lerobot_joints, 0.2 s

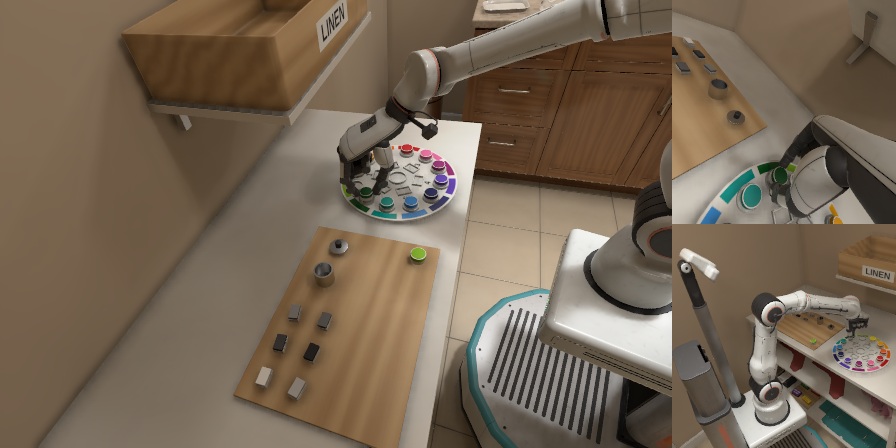R joints 0 7 110 24 41 -67, 628 94 847, 0 1 -100, 84 54 1, 14, tips 21 42 176, 22 91 178, 9 64 89, -15 61 79, -31 60 72. Torso joints 324. Camera 282 663 1438, 43 -54 -72, -85 -52 -11
{"j1.pos": -0.1, "j2.pos": 7.2, "j3.pos": 110.0, "j4.pos": 24.4, "j5.pos": 40.9, "j6.pos": -66.7, "grip.pos": 10, "thumb_x.pos": 21.5, "thumb_y.pos": 42.3, "thumb_z.pos": 176.0, "index_x.pos": 22.1, "index_y.pos": 90.5, "index_z.pos": 177.6, "middle_x.pos": 9.2, "middle_y.pos": 64.1, "middle_z.pos": 89.1, "ring_x.pos": -14.7, "ring_y.pos": 60.9, "ring_z.pos": 79.4, "little_x.pos": -31.2, "little_y.pos": 59.6, "little_z.pos": 72.0, "t1.pos": 323.6}

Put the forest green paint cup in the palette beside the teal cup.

{"j1.pos": -0.1, "j2.pos": 7.5, "j3.pos": 110.6, "j4.pos": 25.4, "j5.pos": 40.0, "j6.pos": -67.5, "grip.pos": 0, "thumb_x.pos": 22.2, "thumb_y.pos": 50.9, "thumb_z.pos": 174.0, "index_x.pos": 22.9, "index_y.pos": 83.0, "index_z.pos": 175.6, "middle_x.pos": 9.2, "middle_y.pos": 63.8, "middle_z.pos": 89.1, "ring_x.pos": -15.1, "ring_y.pos": 61.4, "ring_z.pos": 79.0, "little_x.pos": -30.4, "little_y.pos": 59.2, "little_z.pos": 72.4, "t1.pos": 323.6}
